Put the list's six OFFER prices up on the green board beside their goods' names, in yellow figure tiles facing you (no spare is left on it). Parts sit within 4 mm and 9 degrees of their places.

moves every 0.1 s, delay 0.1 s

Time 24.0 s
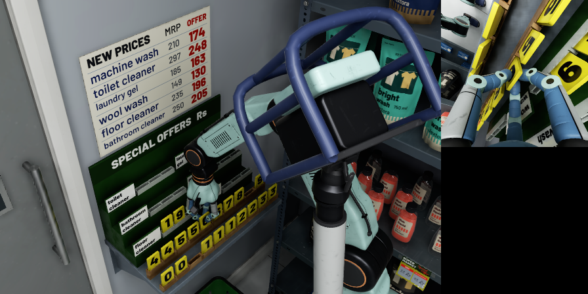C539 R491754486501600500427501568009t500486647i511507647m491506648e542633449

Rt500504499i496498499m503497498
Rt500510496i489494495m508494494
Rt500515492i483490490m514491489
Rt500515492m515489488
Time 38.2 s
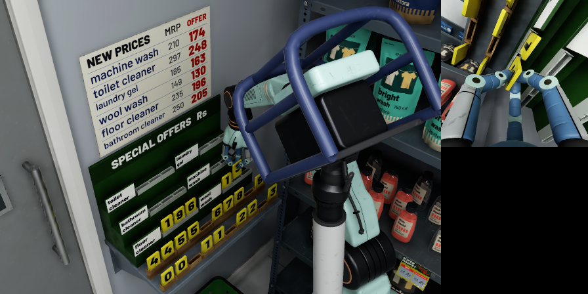C539 R515742531500600498427501568002t500487646i507504645m496504645e551636465

hold
hold
hold
R501502500499500502500
R502504501498501503500t500514493m514491490
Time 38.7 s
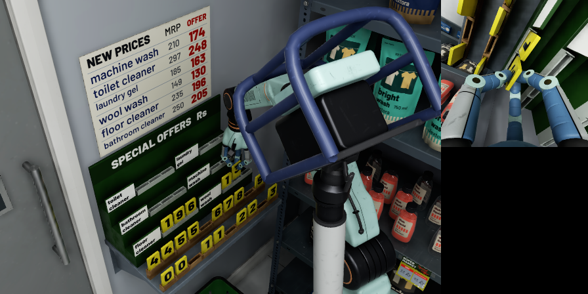C539 R515743532499600499427500568002t500487646i507504645m496504645e551637466

R501507501
R500509501
R500510500
R500509500t500510495i489493493m511493493
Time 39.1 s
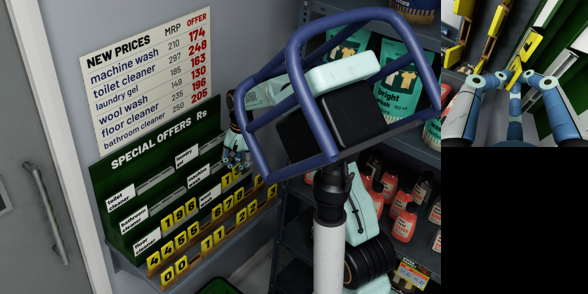C539 R515746532497600497427500569002t500488646i507504645m496504645e551638467

R500505500t500504499i496498498m504497498
Rt500499500i501500500m499500500
Rt500497500i503501500m497501500
Rt500496499i504502499m496502499
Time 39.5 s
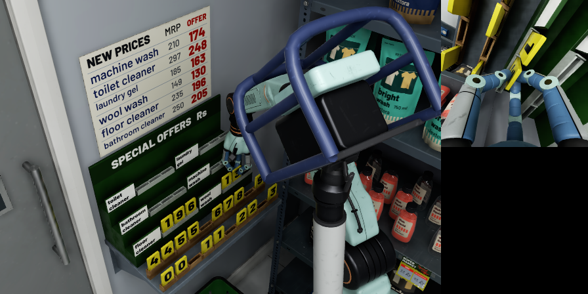C539 R515748532497600497427500569004t500486647i508505645m495505646e551639468

R500500500499500500500
Ri503502500m496503500
Rt500501500i503502501m494503501
R500499500t500497501i506503502m492504501
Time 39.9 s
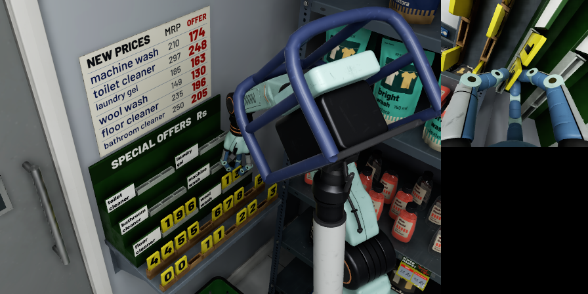C539 R515748532497600496427500569012t500482646i511507645m491507645e550639468

R500493500
R500486499i504502501m495501500
R497482494
R494481487i502501500m499500500
